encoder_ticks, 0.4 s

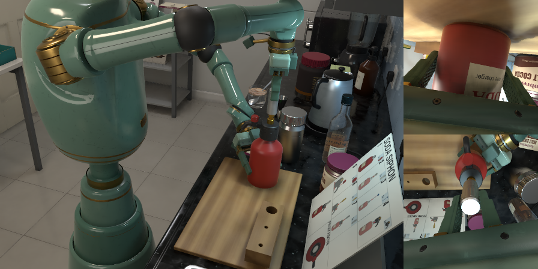R joints 112 9 -107 66 -99 103 -160, 533 -48 305, 1 0 -100, -1 100 0, 27. L joints 66 22 -101 79 -150 6 -145, 532 -45 59, 43 -76 -48, 87 49 0, 92. Torso joints 446. Base. Camera 465 -1059 740, -11 86 -50, 99 15 4
3327,2149,830,2796,916,3225,228,27,2798,2303,903,2949,344,2119,403,92,446,0,0,2048

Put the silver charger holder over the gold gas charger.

3303,2156,828,2814,908,3195,252,0,2796,2305,907,2951,341,2121,401,82,446,0,0,2048
